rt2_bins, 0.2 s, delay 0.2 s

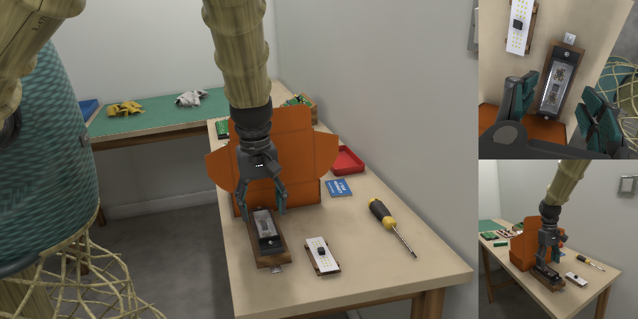R 558 -115 101, 0 1 -100, -100 2 0, 70. Camera 456 -809 549, 9 90 -42, 98 -15 -12

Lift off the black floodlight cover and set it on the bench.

0 129 133 117 128 128 128 119
